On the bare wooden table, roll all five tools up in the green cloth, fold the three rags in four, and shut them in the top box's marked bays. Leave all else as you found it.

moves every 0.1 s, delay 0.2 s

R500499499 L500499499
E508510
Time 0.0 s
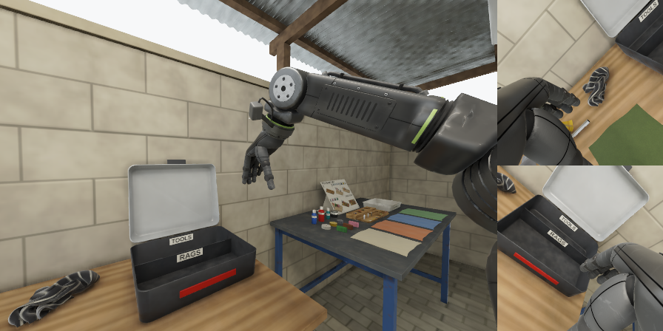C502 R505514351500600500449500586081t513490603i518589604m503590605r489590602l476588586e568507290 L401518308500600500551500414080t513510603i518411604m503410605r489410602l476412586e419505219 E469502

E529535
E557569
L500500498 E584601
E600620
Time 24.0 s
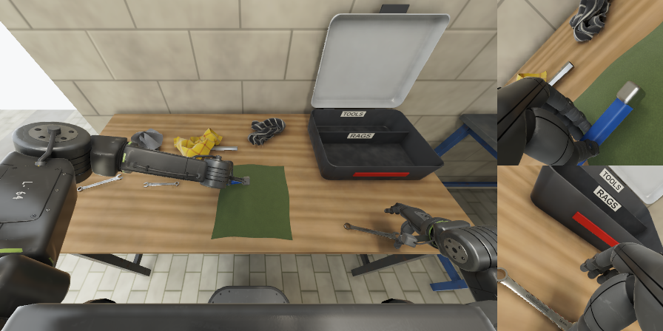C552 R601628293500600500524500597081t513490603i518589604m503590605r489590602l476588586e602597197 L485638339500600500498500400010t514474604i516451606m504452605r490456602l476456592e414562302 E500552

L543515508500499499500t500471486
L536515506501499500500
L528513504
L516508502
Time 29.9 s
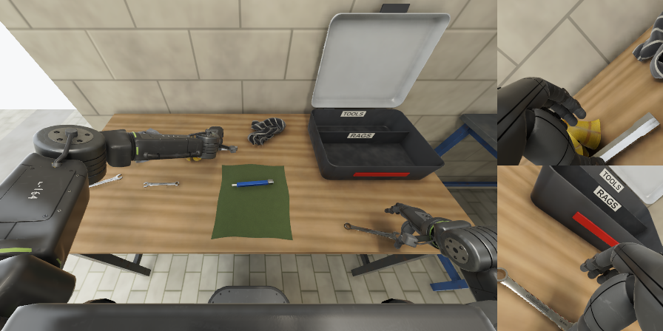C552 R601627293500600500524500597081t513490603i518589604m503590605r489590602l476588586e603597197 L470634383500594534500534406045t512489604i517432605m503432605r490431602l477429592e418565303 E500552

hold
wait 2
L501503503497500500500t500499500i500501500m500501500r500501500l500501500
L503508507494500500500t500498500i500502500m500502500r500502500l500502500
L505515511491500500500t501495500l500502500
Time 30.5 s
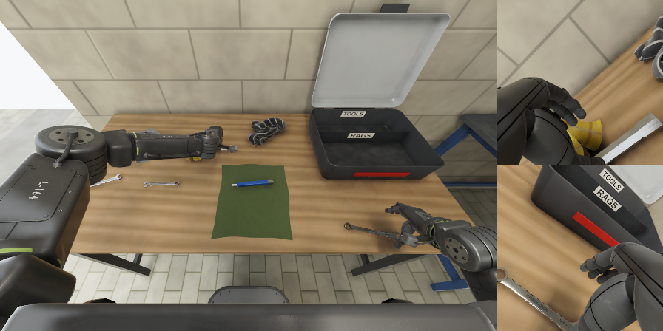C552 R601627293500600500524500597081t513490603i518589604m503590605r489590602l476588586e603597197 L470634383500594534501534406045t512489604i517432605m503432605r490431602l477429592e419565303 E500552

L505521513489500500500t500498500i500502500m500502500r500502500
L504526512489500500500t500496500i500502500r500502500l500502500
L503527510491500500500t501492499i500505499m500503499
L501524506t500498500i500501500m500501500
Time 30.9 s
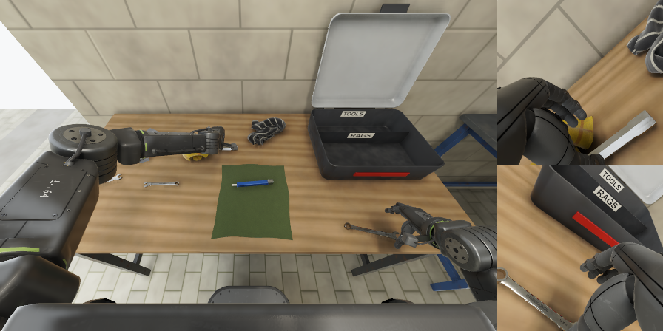C552 R601627293500600500524500597081t513490603i518589604m503590605r489590602l476588586e603597197 L471638386500597526501526403040t513486604i517434605m503434605r490433602l477432592e424566305 E500552

L500519503497500500500t500502500
L499512501
Lt500503500
hold
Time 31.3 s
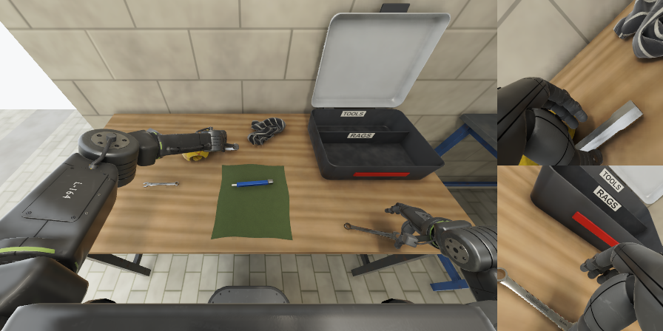C552 R601627293500600500524500597081t513490603i518589604m503590605r489590602l476588586e602597197 L472646389500598518500518402035t513483604i517436605m503435605r490435602l477433592e431570306 E500552

hold
hold
Lt500495500i500505500m500505500r500505500l500504500
hold
Li500505500m500505500r500505500l500504500
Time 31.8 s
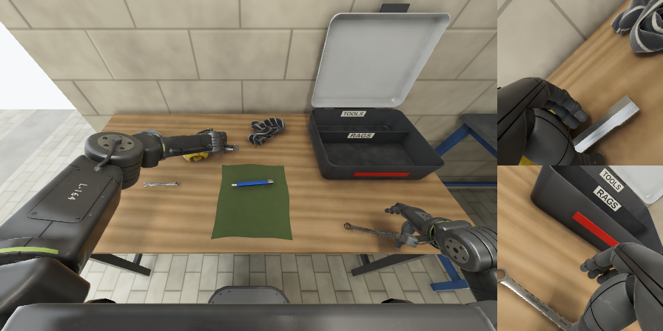C552 R601627293500600500524500597081t513490603i518589604m503590605r489590602l476588586e602597197 L472648389500598517501517402038t513486604i517436605m503435605r490435602l477433592e432572306 E500552

Lt500496500i500505500m500505500r500505500l500505500
Lt500496500i500505500m500505500r500505500l500505500
Li500505500m500505500r500505500l500505500
Lt500496500i500505500m500505500r500505500l500505500
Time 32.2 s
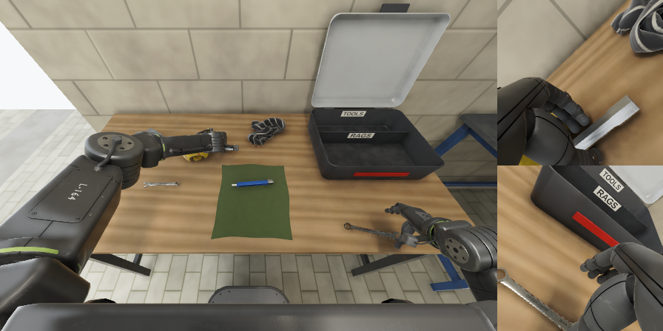C552 R601627293500600500524500597081t513490603i518589604m503590605r489590602l476588586e602597197 L472648389500598517501517402025t513480604i517443605m503442605r490442602l477439592e432572306 E500552

Lt500496500i500505500m500505500r500505500l500506500
Lt500496500i500505500m500506500r500505500l500506500
Lt499500500i500502500m500501500r500505500l501506500
Lt500491498i500505499m500503499r500506500l501506500
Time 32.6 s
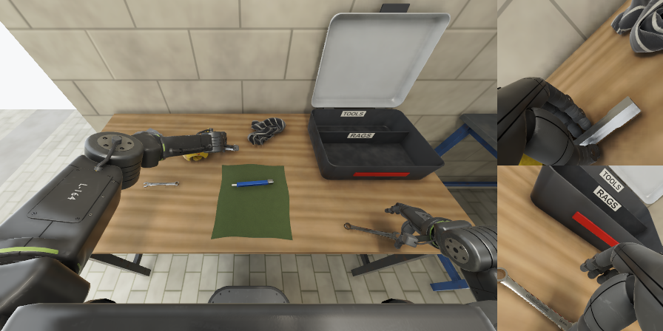C552 R601627293500600500524500597081t513490603i518589604m503590605r489590602l476588586e602597197 L472648389500598517501517402016t513476605i517448606m503448606r490448602l476446592e432572306 E500552

Li500505498m500504498r500503500l500505500
Lr500502499
Lt501491498r500503499
Li500504499r500502499
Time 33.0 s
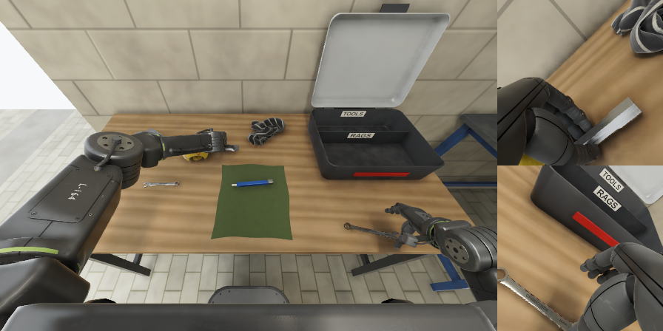C552 R601627293500600500524500597081t513490603i518589604m503590605r489590602l476588586e602597197 L472648389500598517500517402013t512476605i518450605m503450605r490451603l477453592e432571306 E500552

hold
hold
L505499498
L511497497
L521497496e515498503
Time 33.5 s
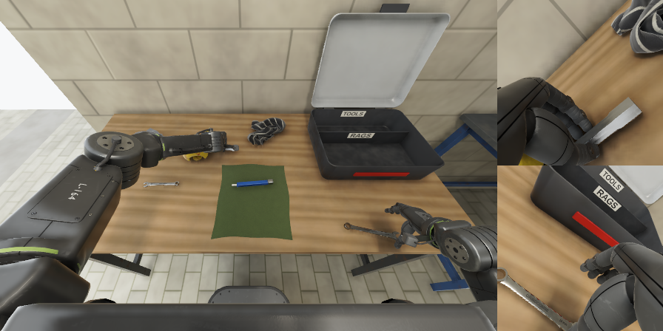C552 R601627293500600500524500597081t513490603i518589604m503590605r489590602l476588586e602597197 L472648389500598517500517402013t513475605i518450605m503450605r489451602l476454592e432571306 E500552

L529497496
L535498496
L537498496
L537498495
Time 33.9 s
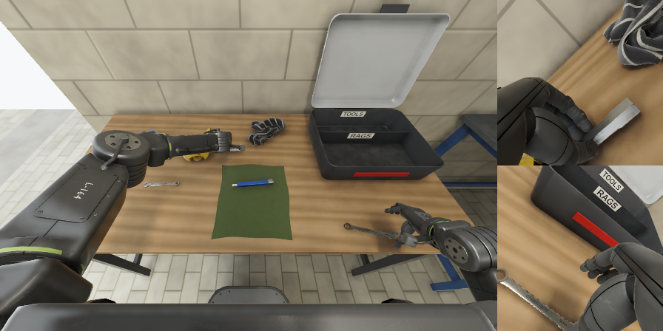C552 R601628293500600500524500597081t513490603i518589604m503590605r489590602l476588586e603597197 L479647388500598517501517402009t513473604i518451605m503451605r489452602l476454592e436571307 E500552

L534498494
L531496491i500505499m500503500l500501500
L527492488501500500500e514496502
L525487482503500500500m500503499e505490503
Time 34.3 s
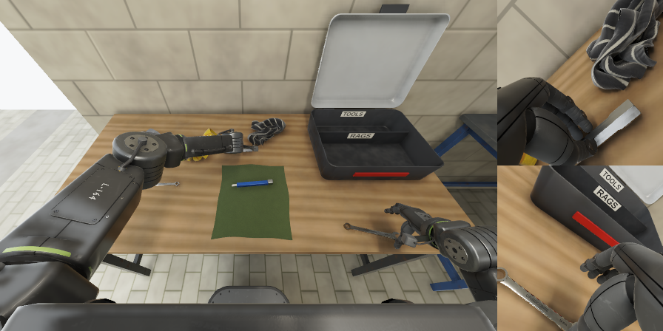C552 R601628293500600500524500597081t513490603i518589604m503590605r489590602l476588586e602597197 L491647387500599517501517401007t513471604i518451605m503451605r490453602l476454592e444573307 E500552

L523483476504500499500t500497499l501502500
L520480472505500499500t500496499i500502499
L516481470505500499500t499504502i500499501m500500501r500502500
L510487478t499501502i500502501m500503501r500504500
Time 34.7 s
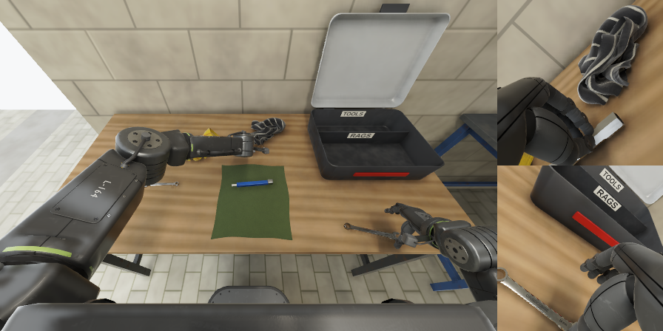C552 R601627293500600500524500597081t513490603i518589604m503590605r489590602l476588586e602597197 L499643382500598520501520402000t513466602i518456604m503454604r490453602l477456592e446570308 E500552

L505493487502500500500t500500502r500504500
Lt500496500i500503500m500504500r500503500
Lt500495500m500502500
Lt501488496i499507498m501503499
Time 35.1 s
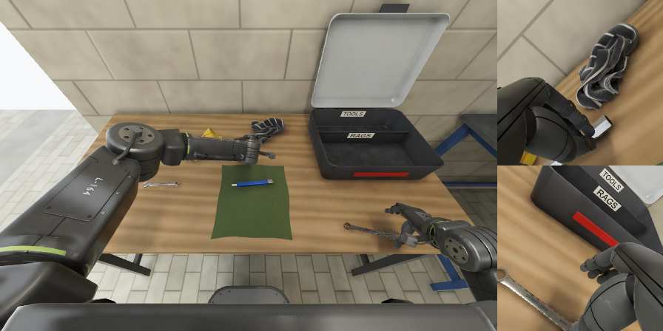C552 R601627293500600500524500597081t513490603i518589604m503590605r489590602l476588586e602597197 L503639376500597524501524403000t513467605i518457605m503457605r489457602l477457592e443568309 E500552

Lt502480491i499512495m501505497
L497499500t502485493i499509496m500503498r500499500l500499500
L494499502499500500500t501493497i499505498m500501499
L490498505497500500500t500507501i498495500m500493501r500493500l500494500
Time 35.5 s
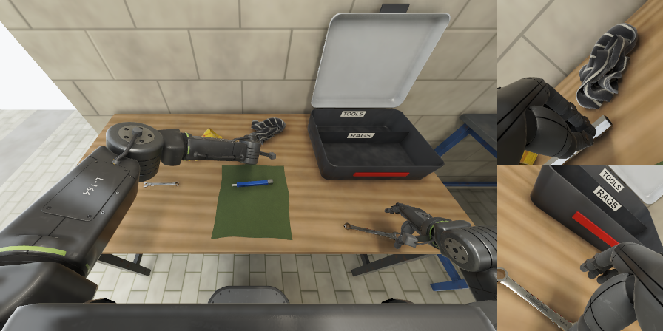C552 R601627293500600500524500597081t513490603i518589604m503590605r489590602l476588586e602597197 L503639375500597524501524403000t512462603i520459605m504459605r489458602l477457592e443568309 E500552

L487498508496500500500t500510501i500492501m500493501r500495500l499493500
L485498510495500500500i500493500m500493501r500494500
L485498511494500500500i499495500l500496500
L485499512494500500500t501505501i499496500m500495500r500495500l500495500
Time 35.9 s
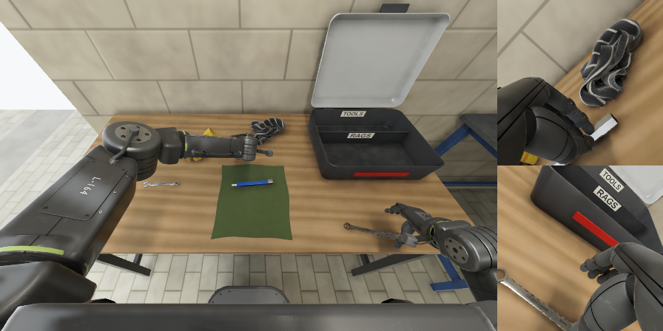C552 R601627293500600500524500597081t513490603i518589604m503590605r489590602l476588586e602597197 L500639377500598521501521402003t512468604i518452606m503453605r489452602l477451592e442567309 E500552

L486499513494500500500i499496500l501497500
L486501514494500500500t500505500i500495500m500494500r500494500l500494500
L487502514494500500500t500509500i500491500m500491500r500491500l501492500
L489503512494500500500t500512500i500488500m500488500r500488500l500490500
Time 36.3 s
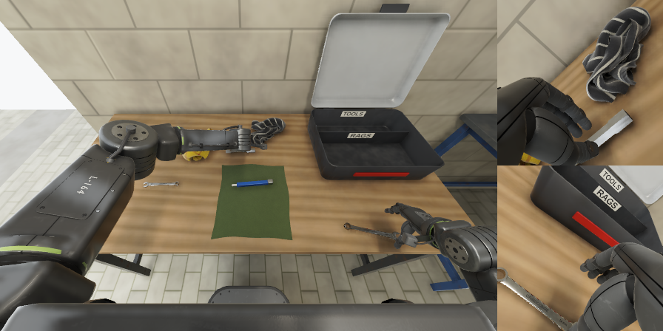C552 R601627293500600500524500597081t513490603i518589604m503590605r489590602l476588586e602597197 L496639381500599514501514401014t513474605i517447606m503447605r489447602l477446592e441567309 E500552

L492503509l500490500
L495502506497500500500
hold
hold
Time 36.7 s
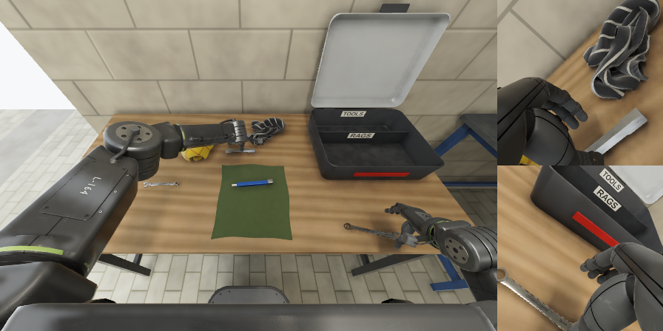C552 R601627293500600500524500597081t513490603i518589604m503590605r489590602l476588586e602597197 L493640385500600508501508400037t513485605i518435606m503435606r489435602l477434592e443567309 E500552

hold
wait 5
L498499498
hold
hold
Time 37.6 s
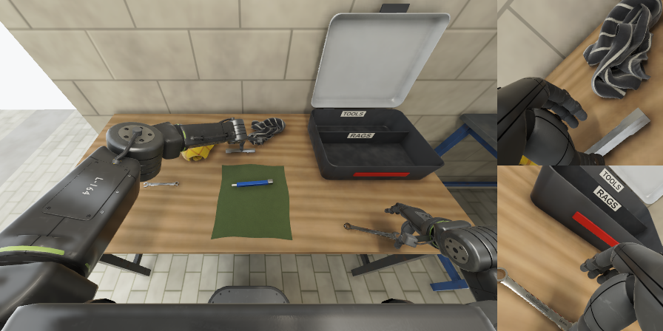C552 R601627293500600500524500597081t513490603i518589604m503590605r489590602l476588586e602597197 L492640386500600507501507400039t513486605i518435606m503435605r489434602l477432592e444568309 E500552

hold
L499505499
L499511499
L500516499
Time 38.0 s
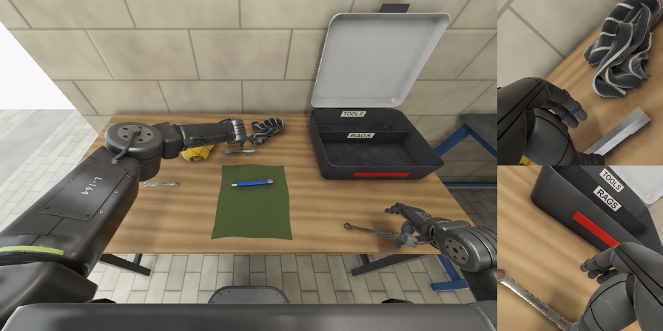C552 R601627293500600500524500597081t513490603i518589604m503590605r489590602l476588586e602597197 L492640385500600507501507400039t513486605i518435606m503435605r489434602l477432592e444568309 E500552

L500516499e510509498
L499512499
hold
hold
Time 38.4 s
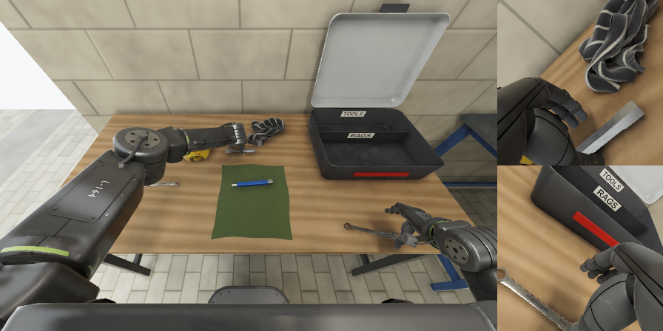C552 R601627293500600500524500597081t513490603i518589604m503590605r489590602l476588586e602597197 L492645385500600507501507400039t513486605i518435606m503435605r489434602l477432592e446570308 E500552

hold
hold
L500500499
L500503499
L500505499
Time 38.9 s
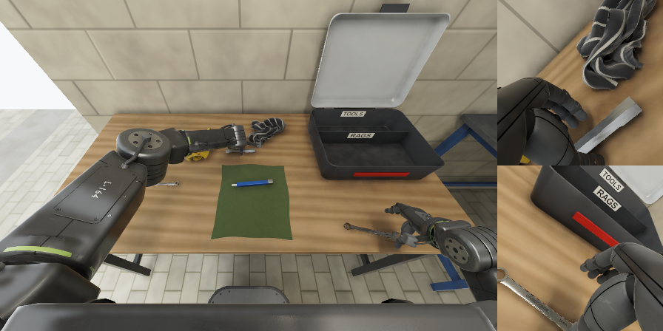C552 R601627293500600500524500597081t513490603i518589604m503590605r489590602l476588586e602597197 L492646386500600507501507400039t513486605i518435606m503435605r489434602l477432592e447571308 E500552

L499506499
L499507499
L499507499
L499507499
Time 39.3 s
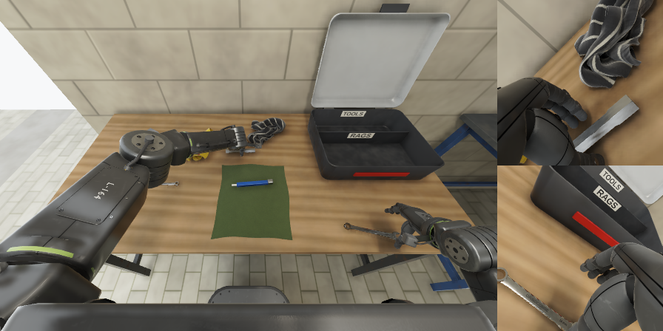C552 R601627293500600500524500597081t513490603i518589604m503590605r489590602l476588586e602597197 L492648386500600507501507400039t513486605i518435606m503435605r489434602l477432592e447572308 E500552

L499507499
L499499499
hold
Lt500501500
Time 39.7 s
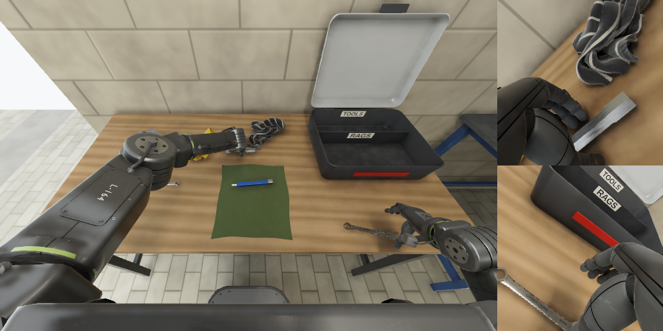C552 R601627293500600500524500597081t513490603i518589604m503590605r489590602l476588586e602597197 L492650386500600507501507400039t513486605i518435606m503435605r489434602l477432592e449574308 E500552

hold
hold
hold
Lt500498500i500503500m500502500r500501500
Lt500495500i500506500m500505500r500505500l500503500
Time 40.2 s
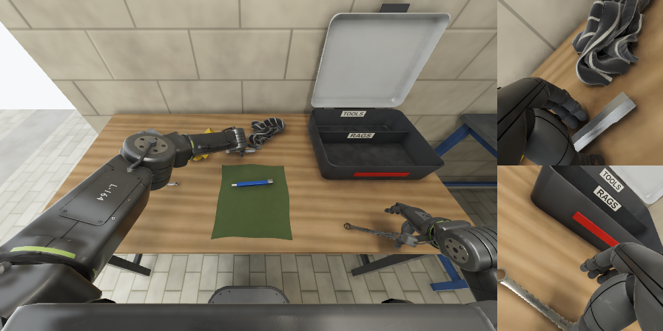C552 R601627293500600500524500597081t513490603i518589604m503590605r489590602l476588586e602597197 L492649386500600507501507400040t513487605i518435606m503435605r489434602l477432592e448573307 E500552

Lt500495500m500505500
Lt500495500i500506500m500506500r500505500l500503500
Lt500495500i500506500m500506500r500505500l500503500
Lt500495500i500506500m500506500r500504500l500503500
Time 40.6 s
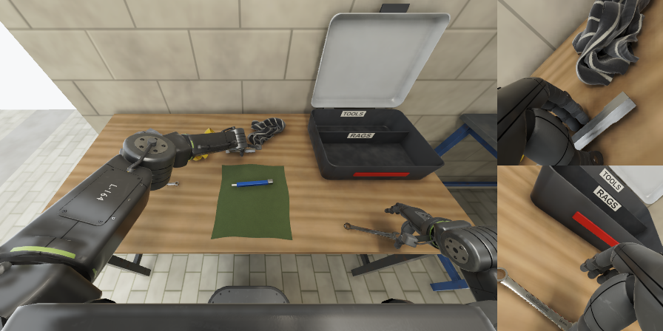C552 R601627293500600500524500597081t513490603i518589604m503590605r489590602l476588586e602597197 L492649386500600507501507400030t513483605i517440606m503439605r489439602l477435592e448573307 E500552

Lt500495500i500507500m500506500r500504500l500504500
Lt500495500i500507500m500506500r500505500l500504500
Lt500500499i500502500m500506500l500504500
Lt500495499i500504499m500501499r500506500l500507500
